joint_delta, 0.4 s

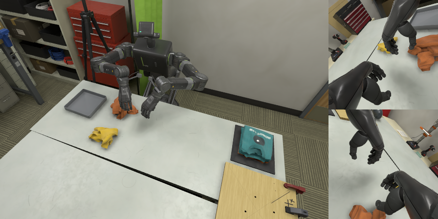R joints 115 12 -75 77 77 -82 42, 614 46 148, -14 1 -99, 90 42 -12, 40, tips 15 19 124, 21 74 125, 4 74 125, -13 75 122, -27 77 109. L joints 114 42 -75 84 92 -79 9, 624 181 147, -14 1 -99, -81 57 12, 40, tips 15 -19 124, 21 -74 125, 4 -74 126, -12 -75 122, -27 -77 109. Torso joints 102. Base. Camera 1361 507 1026, -65 -20 -73, -32 95 2

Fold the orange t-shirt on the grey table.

R500500500500500500500501t500500500i500501500m500500500r500500500l500500500 L500500500499500500500501t500500500i500500501m500500500r500500500l500500500 B499487500
